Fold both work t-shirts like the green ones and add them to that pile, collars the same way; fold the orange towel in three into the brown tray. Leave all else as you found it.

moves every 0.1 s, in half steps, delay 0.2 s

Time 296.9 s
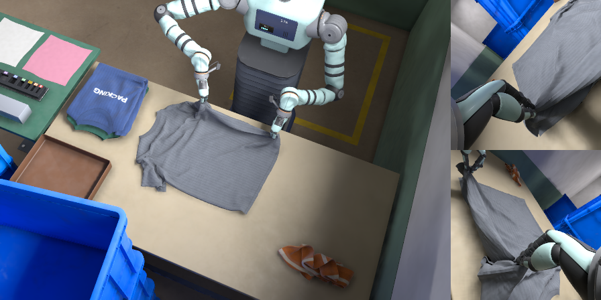C562 R496937543500600500503500400000t511539603i517536603m503544608e449886625 L575950508500600500537500593000t513468605i518456606m505457603e647934559

R493544473500510502500
R493542471498510500500
R493540471498508500500
R493536475500508502500
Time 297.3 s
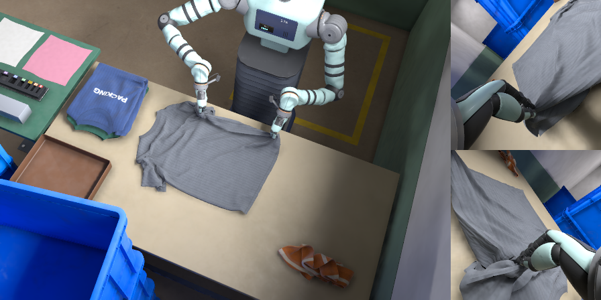C562 R494950535500600500495500400000t511539603i517536603m503544608e454897620 L575950508500600500537500593000t513468605i518456606m505457603e647934559

R495530477500508502500
R496526479498506500500
R496518485498504500500
R497512492500504500500
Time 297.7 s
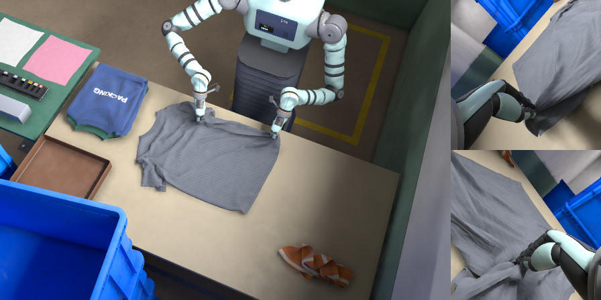C562 R492957530500600501490500401000t511539603i517536603m503544608e457901617 L575950508500600500537500593000t513468605i518456606m505457603e647934559

R499504496
hold
R502496500498500502500
hold
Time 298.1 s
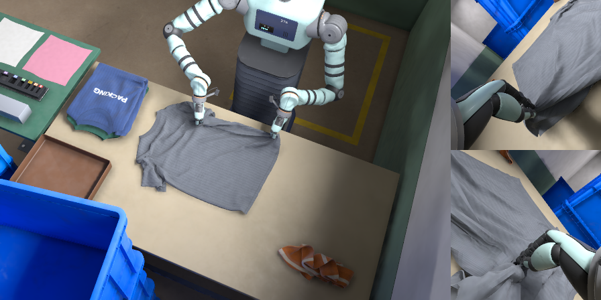C562 R492960528500600500488500401000t511539603i517536603m503544608e459904615 L575950508500600500537500593000t513468605i518456606m505457603e647934559

R502498502500500500500
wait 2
Rt505525486
Rt504514493i499495497m501493495
Rt502491501i501513502m500509498
Rt502480501i501526502m501520497
